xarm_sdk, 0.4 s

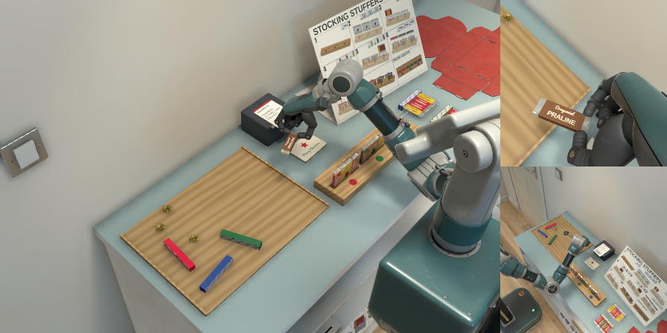R 573 -242 141, -7 17 -98, 95 30 -1, 9, tips 18 30 106, 18 64 108, 6 44 64, -10 41 58, -22 41 52. Base. Camera -89 588 1149, 48 -49 -73, -72 -69 -2
arm.set_servo_cartesian([573.4, -241.6, 141.4, -179.3, -10.2, 107.6])
arm.set_gripper_position(84)
arm.move_thumb(18.1, 29.5, 106.4)
arm.move_index(17.6, 63.6, 107.9)
arm.move_middle(6.4, 44.5, 64.1)
arm.move_ring(-9.8, 41.2, 57.7)
arm.move_little(-21.5, 40.7, 52.4)
base.move(0.0, 0.0, 0.0)

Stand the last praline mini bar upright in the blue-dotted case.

arm.set_servo_cartesian([536.3, -342.3, 154.2, -178.0, 2.2, 129.5])
arm.set_gripper_position(0)
arm.move_thumb(18.1, 31.5, 104.4)
arm.move_index(18.6, 59.5, 106.0)
arm.move_middle(6.4, 44.4, 64.0)
arm.move_ring(-10.7, 42.6, 56.0)
arm.move_little(-21.5, 41.7, 51.4)
base.move(0.1, 0.0, 0.0)
